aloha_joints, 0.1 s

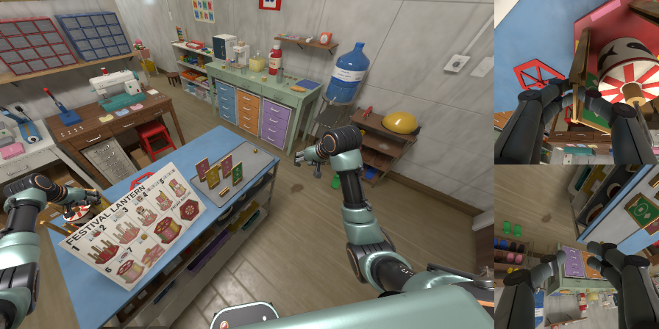R joints 20 20 117 20 -106 -66, 562 -305 319, 50 0 -87, 23 97 13, 26, tips 0 -22 146, 12 21 146, -12 21 147. L joints 34 39 50 42 -72 -100, 606 579 166, 36 -2 -93, -23 97 -11, 0, tips 0 7 144, 12 -7 146, -12 -8 146. Torso joints 842. Base. Camera 133 -11 804, 68 -10 -73, -15 -99 0
[0.601, 0.685, 0.878, 0.725, -1.265, -1.753, 0.00, 0.000, 0.007, 0.144, 0.012, -0.007, 0.146, -0.012, -0.008, 0.146, 0.357, 0.341, 2.037, 0.353, -1.843, -1.148, 0.21, 0.000, -0.022, 0.146, 0.012, 0.021, 0.146, -0.012, 0.021, 0.147, 0.842, 0.000, 0.000, 0.000]

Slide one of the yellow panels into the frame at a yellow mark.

[0.604, 0.680, 0.864, 0.721, -1.256, -1.760, 0.00, 0.000, 0.004, 0.142, 0.012, -0.004, 0.144, -0.012, -0.005, 0.144, 0.357, 0.341, 2.037, 0.352, -1.843, -1.149, 0.21, 0.000, -0.022, 0.146, 0.012, 0.021, 0.146, -0.012, 0.021, 0.147, 0.842, 0.000, 0.000, 0.000]
